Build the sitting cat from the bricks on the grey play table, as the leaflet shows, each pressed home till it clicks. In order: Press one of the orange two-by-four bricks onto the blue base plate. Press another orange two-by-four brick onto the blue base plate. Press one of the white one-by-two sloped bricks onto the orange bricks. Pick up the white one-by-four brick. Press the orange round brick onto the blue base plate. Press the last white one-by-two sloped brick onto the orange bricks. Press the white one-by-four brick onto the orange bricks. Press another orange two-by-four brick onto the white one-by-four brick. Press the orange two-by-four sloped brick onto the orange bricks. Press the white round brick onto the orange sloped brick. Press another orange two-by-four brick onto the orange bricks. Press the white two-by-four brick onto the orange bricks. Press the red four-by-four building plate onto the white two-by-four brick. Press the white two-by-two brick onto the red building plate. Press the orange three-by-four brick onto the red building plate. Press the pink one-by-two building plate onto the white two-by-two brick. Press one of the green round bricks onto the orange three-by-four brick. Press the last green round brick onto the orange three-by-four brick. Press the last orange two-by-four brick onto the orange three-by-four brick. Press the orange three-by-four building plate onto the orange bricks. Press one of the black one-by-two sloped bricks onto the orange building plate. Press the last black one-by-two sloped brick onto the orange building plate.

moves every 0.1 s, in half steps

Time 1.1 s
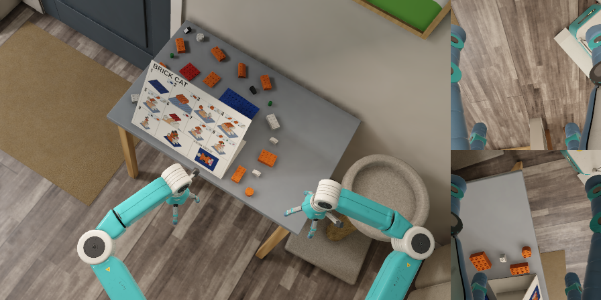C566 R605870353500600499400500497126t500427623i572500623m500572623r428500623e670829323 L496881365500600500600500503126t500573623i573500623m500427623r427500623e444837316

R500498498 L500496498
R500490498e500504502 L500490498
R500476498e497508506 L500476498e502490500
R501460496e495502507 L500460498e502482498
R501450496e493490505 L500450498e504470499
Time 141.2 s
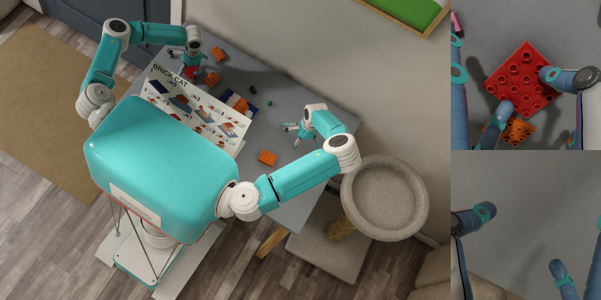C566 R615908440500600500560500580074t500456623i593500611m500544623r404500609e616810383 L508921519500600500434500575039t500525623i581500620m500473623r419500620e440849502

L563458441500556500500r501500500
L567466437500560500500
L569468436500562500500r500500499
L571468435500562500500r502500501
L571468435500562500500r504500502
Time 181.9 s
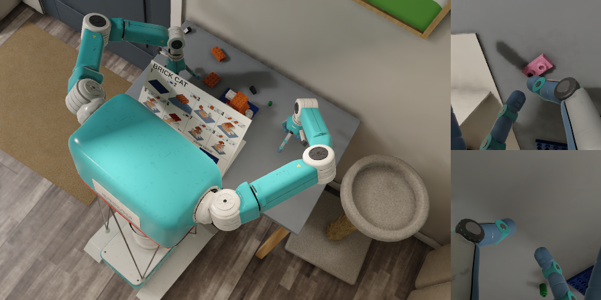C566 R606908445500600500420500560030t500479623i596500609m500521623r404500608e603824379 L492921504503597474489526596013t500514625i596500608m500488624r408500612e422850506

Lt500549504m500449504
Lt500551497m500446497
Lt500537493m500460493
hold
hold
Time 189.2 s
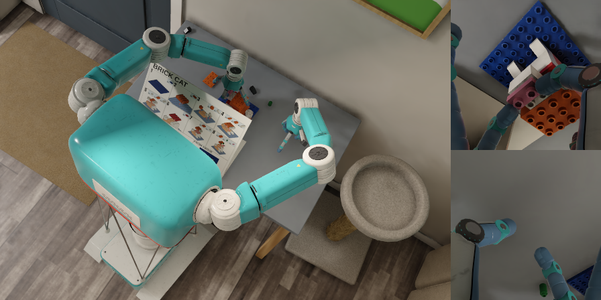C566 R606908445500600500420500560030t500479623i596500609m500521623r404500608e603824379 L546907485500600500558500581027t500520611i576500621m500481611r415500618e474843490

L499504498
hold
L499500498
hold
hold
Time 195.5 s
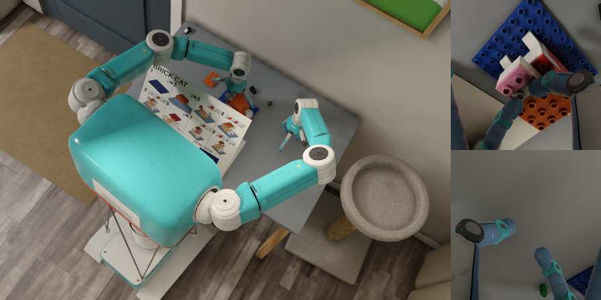C566 R606908444500600500420500560030t500479623i596500609m500521623r404500608e603824379 L549906484500600500559500581019t500517618i594500610m500485617r405500610e477843488

Lt500551506m500447507
Lt500538498m500458498r498500498
Lt500521496
hold
hold
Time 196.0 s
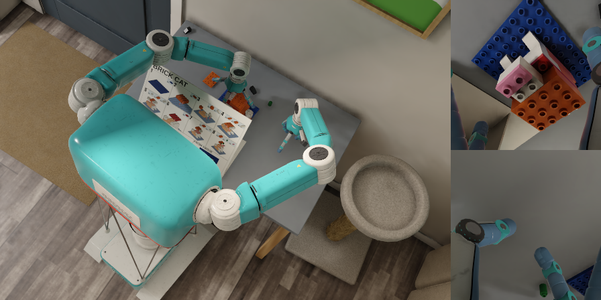C566 R606908444500600500420500560030t500479623i596500609m500521623r404500608e603824379 L549906483500600500559500581126t500571623i595500610m500429623r405500610e477843487

L499482498
L497466502
L483450515500504500500
L464446530500506500500t500496500i502500498m500505500
L438470553500510500500t500488500m500512500
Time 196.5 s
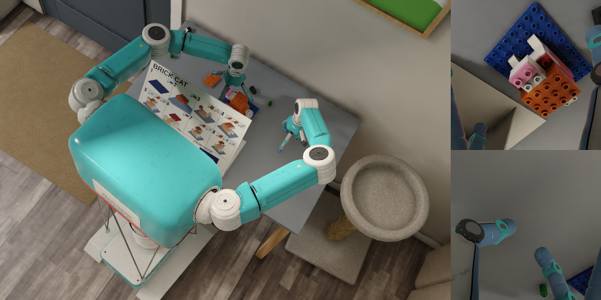C566 R606908444500600500420500560030t500479623i596500609m500521623r404500608e603824379 L545897487500600501560500580126t500572623i595500610m500429623r405500610e473838492

L420502568500512500500t500488500m500512500
L411520578500514500500t500490500m500511500
L413522577500514500500t500493500i502500498m500511500
L412524575498514501500t500495500m500512500
L414526574500514500500t500495500m500511500
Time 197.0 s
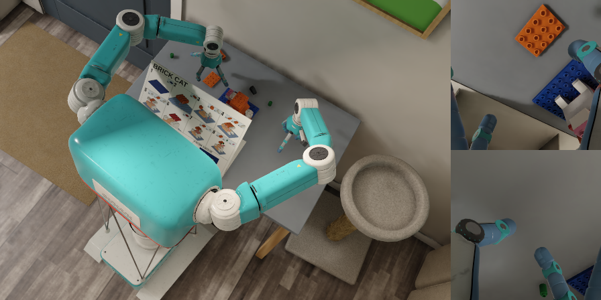C566 R606908444500600500420500560030t500479623i596500609m500521623r404500608e603824379 L522902507500600500570500571095t500556624i594500611m500447623r405500610e450839504

L415528576500514500500t500494500m500511500
L413528577500514500500t500493500m500512500
L414530574500512500500t500492500m500512500
L415530573500512500500t500492500m500512500
L421528570500512500500t500492500m500512500
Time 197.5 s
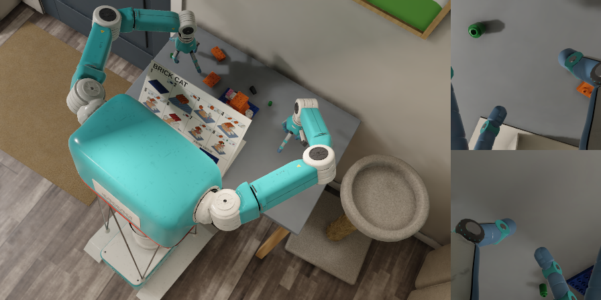C566 R606908444500600500420500560030t500479623i596500609m500521623r404500608e603824379 L498911528500600500579500562069t500546624i594500611m500464623r405500610e430841508

L430524562500512500500t500491500m500513500
L451522543501508502500t500488500m500513500
L473518521503504501500t500487500m500506500
L491510505t500487500m500505500
L497502499500500500500t500489499m500502499r499500499
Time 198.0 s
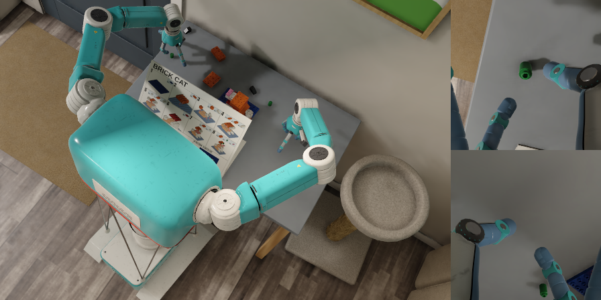C566 R606908444500600500420500560030t500479623i596500609m500521623r404500608e603824379 L487917538500600500583500556038t500529624i594500611m500477624r405500610e424843508

Lt500492497i501500499m500515494
L499498498t500496500i502500498m500502500
R498498501 Lt500494498m500508497r499500499
Lt500486494i499500500m500516491r501500501
R499496498 L500500500t500499500i503500497m500499500r498500498
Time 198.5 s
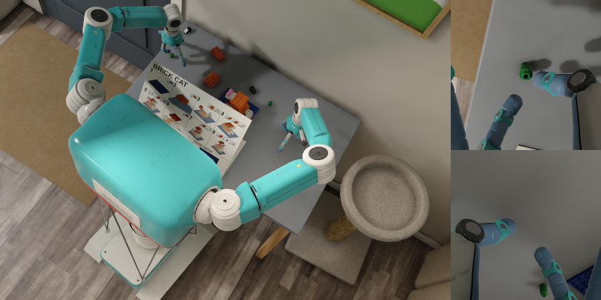C566 R606908445500600500420500560030t500479623i596500609m500521623r404500608e603824379 L487917538500600500582500557020t500519622i593500611m500486621r406500610e424844507

L500516500t500504503m500491504r497500497
L497534499t500504504m500493506r497500497
L496540500t500499502r498500498
L498534501t500495500m500503501
L499520498t500494500m500505500
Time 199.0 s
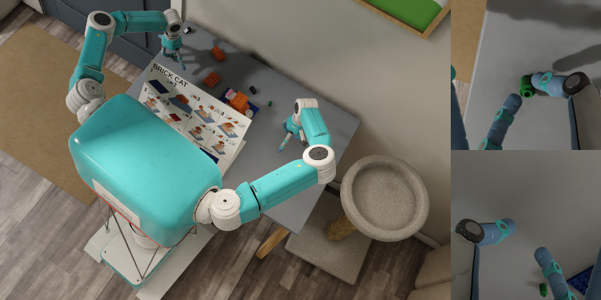C566 R606908445500600500420500560030t500479623i596500609m500521623r404500608e603824379 L486925539500600500582500557018t500517623i592500612m500485623r406500611e426848507

Lt500494500m500505500
Lt500499500m500503500
Lt500489493i502500498m500517489r499500499
L499496498t500478484i500500499m500531475r501500501
L501482497t500474480i497500502m500535468r504500503
